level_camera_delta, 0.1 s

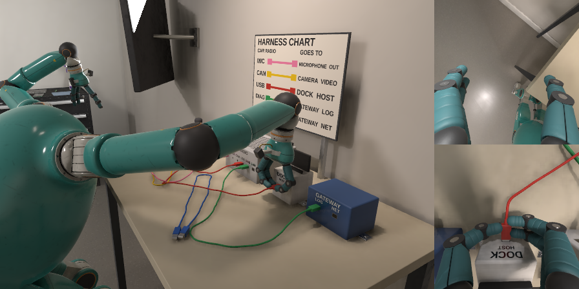R 156 391 786, -8 100 0, -58 -5 82, 8, tips 0 -15 129, 12 9 129, -12 12 131. L -579 267 1388, 12 97 23, 89 0 -46, 126, tips 0 75 145, 12 -74 147, -12 -74 147. Base. Camera 432, 0 31 95, 100 0 0

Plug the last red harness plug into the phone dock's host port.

R504500503500500500492t500509495i500495497m500491495 L501500500 B500500500
